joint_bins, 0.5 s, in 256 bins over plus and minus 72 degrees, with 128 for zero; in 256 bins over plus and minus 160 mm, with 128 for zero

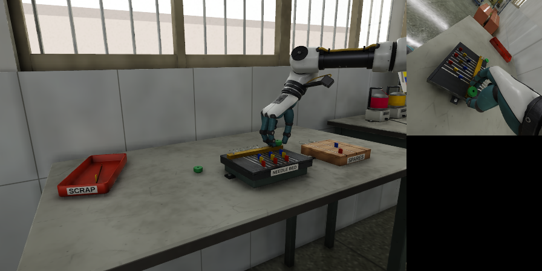R joints 4 49 85 81 -72 -62, 405 -439 72, 0 -1 -100, 60 80 -1, 32, tips 15 23 125, 24 70 126, 6 70 126, -10 40 66, -22 39 60. Torso joints 435. Base. Camera 238 292 267, 49 -84 -23, -87 -49 -4

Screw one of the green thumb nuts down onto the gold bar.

162 110 92 107 77 63 49 129 133 128 128 122 128 128 122 128 128 128 128 128 128 128 128 128 128 128
